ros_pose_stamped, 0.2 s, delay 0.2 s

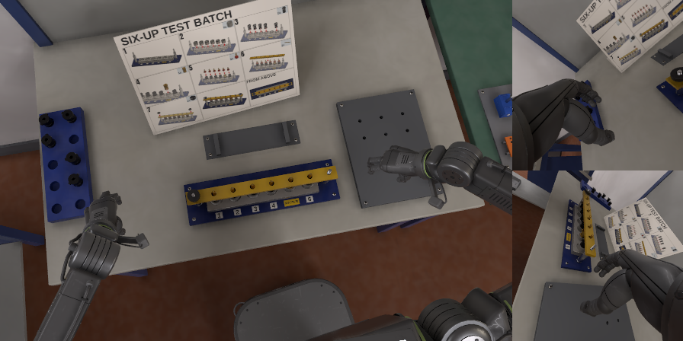R 404 -280 131, 0 0 -100, 63 77 0, 54, tips 12 6 105, 20 73 105, 6 73 105, -8 34 55, -18 33 50. L 484 330 186, 0 0 -100, -100 0 0, 52, tips 12 -7 104, 20 -71 105, 5 -72 105, -9 -34 55, -18 -33 50. Base. Camera 246 88 1170, 24 -7 -97, -30 -95 0
right_pose: {position: {x: 0.4039, y: -0.2800, z: 0.1308}, orientation: {x: 0.336, y: 0.942, z: -0.002, w: 0.001}}
right_gripper: {position: 0.0540}
right_thumb: {thumb_x: 0.0124, thumb_y: 0.0061, thumb_z: 0.1045}
right_index: {index_x: 0.0201, index_y: 0.0728, index_z: 0.1052}
right_middle: {middle_x: 0.0056, middle_y: 0.0726, middle_z: 0.1055}
right_ring: {ring_x: -0.0084, ring_y: 0.0339, ring_z: 0.0554}
right_little: {little_x: -0.0184, little_y: 0.0327, little_z: 0.0498}
left_pose: {position: {x: 0.4836, y: 0.3300, z: 0.1857}, orientation: {x: -0.705, y: 0.709, z: 0.000, w: 0.001}}
left_gripper: {position: 0.0519}
left_thumb: {thumb_x: 0.0124, thumb_y: -0.0069, thumb_z: 0.1043}
left_index: {index_x: 0.0197, index_y: -0.0713, index_z: 0.1054}
left_middle: {middle_x: 0.0052, middle_y: -0.0716, middle_z: 0.1052}
left_ring: {ring_x: -0.0086, ring_y: -0.0342, ring_z: 0.0550}
left_little: {little_x: -0.0181, little_y: -0.0330, little_z: 0.0500}
base: {forward: 0.0000, left: 0.0000, turn_left: 0.000}

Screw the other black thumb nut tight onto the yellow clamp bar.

right_pose: {position: {x: 0.3788, y: -0.3981, z: 0.1183}, orientation: {x: 0.224, y: 0.975, z: -0.002, w: 0.000}}
right_thumb: {thumb_x: 0.0119, thumb_y: 0.0059, thumb_z: 0.1046}
right_index: {index_x: 0.0201, index_y: 0.0726, index_z: 0.1052}
right_middle: {middle_x: 0.0058, middle_y: 0.0729, middle_z: 0.1056}
right_ring: {ring_x: -0.0084, ring_y: 0.0339, ring_z: 0.0556}
right_little: {little_x: -0.0180, little_y: 0.0328, little_z: 0.0492}
left_pose: {position: {x: 0.4837, y: 0.3301, z: 0.1857}, orientation: {x: -0.706, y: 0.709, z: 0.000, w: 0.001}}
left_gripper: {position: 0.0524}
left_thumb: {thumb_x: 0.0125, thumb_y: -0.0068, thumb_z: 0.1043}
left_index: {index_x: 0.0197, index_y: -0.0713, index_z: 0.1053}
left_middle: {middle_x: 0.0052, middle_y: -0.0717, middle_z: 0.1053}
left_ring: {ring_x: -0.0086, ring_y: -0.0342, ring_z: 0.0546}
left_little: {little_x: -0.0179, little_y: -0.0331, little_z: 0.0500}
base: {forward: 0.0000, left: 0.0001, turn_left: 0.000}
